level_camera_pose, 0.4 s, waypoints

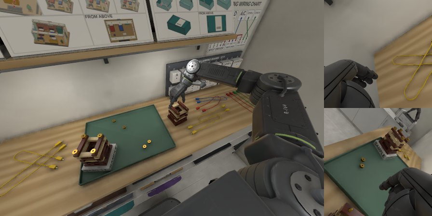R 81 401 446, 0 100 0, -87 0 -50, 58, tips 13 -10 103, 13 86 105, 5 36 63, -8 34 56, -18 33 50. L -618 358 15, 0 100 0, 64 0 -77, 81, tips 13 10 103, 18 -89 104, 3 -90 105, -11 -90 102, -24 -88 86. Base. Head -25 44. Camera 562, 0 69 72, 100 0 0
R520600361500600500413500450058t500500500i500500500m500500500r500500500l500500500 L346590254500600500564500423081t500500500i500500500m500500500r500500500l500500500 B500500500 E500500

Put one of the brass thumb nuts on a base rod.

R513605356500600500408500460039t500516501i500488500 L345589254500600500564501423081 B500501500
